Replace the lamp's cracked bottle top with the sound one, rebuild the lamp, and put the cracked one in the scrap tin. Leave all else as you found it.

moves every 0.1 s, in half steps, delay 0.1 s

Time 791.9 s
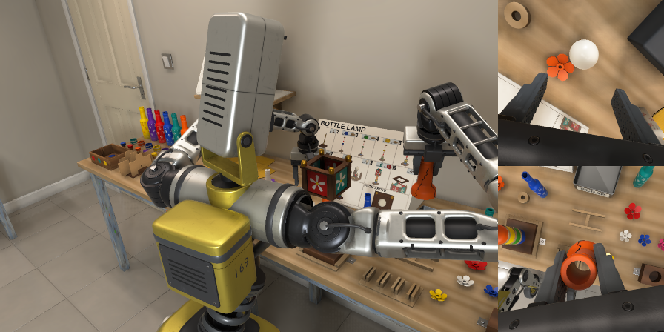C526 R593611443512591540596500472030e595595358 L535661530499600500404499527075e469585513

L493542477
L493552477500500500500
L494550482
L497548489
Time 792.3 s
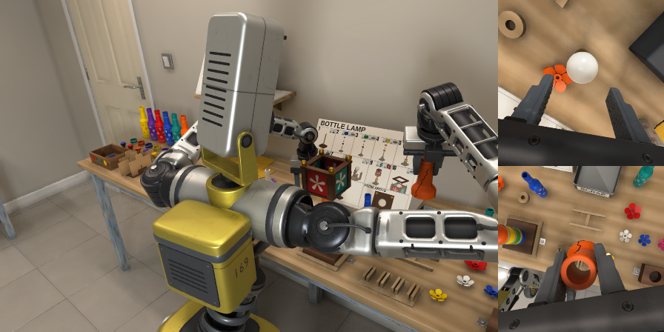C526 R592611443512591540596500472030e595595358 L534668527500600500404500527062e468587514

L499544497e504538509
L500540500
L499536502
L500522500
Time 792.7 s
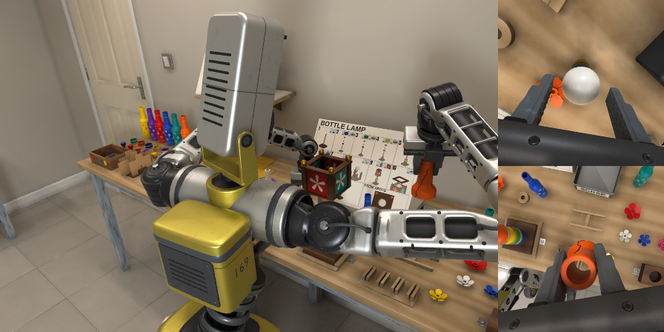C526 R593611443512591540596500472030e595595358 L533678525500600500404500527062e469593515

hold
hold
L500500500500500500478
hold
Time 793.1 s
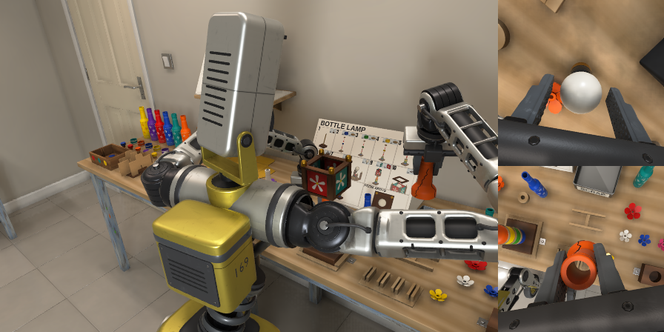C526 R592611443512591540596500472030e595595358 L534681525500600500404500527062e469595515

hold
hold
L500500500500500500495
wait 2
L500474500500498500500
L500444500500496500500
